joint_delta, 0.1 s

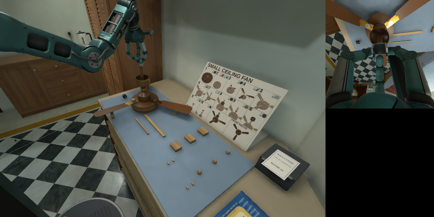R joints -22 51 79 20 -94 156, 596 245 309, 0 0 -100, -59 -81 0, 18, tips 0 -25 152, 23 13 152, -1 1 142. Torso joints 804. Base. Camera 278 -506 566, 43 69 -58, 84 -54 -2

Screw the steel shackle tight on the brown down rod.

R493495513459509554485t500517492i474485486m499501501 B500500500
